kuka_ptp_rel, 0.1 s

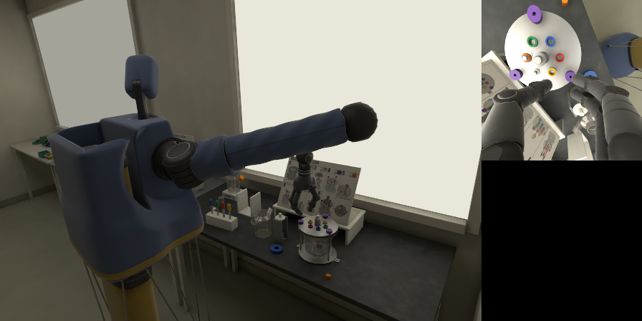R joints 113 51 -123 121 -70 4 4, 640 -315 235, 0 0 -100, -89 45 0, 34, tips 0 -29 177, 15 28 178, -15 28 178. Torso joints 804. Base. Camera -448 -1109 954, 63 71 -33, 73 -68 -6

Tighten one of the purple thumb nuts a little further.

PTP_REL {A1 0.09, A2 -0.28, A3 -0.76, A4 0.66, A5 0.71, A6 -0.59, A7 -7.73}
GRIP(34.1)
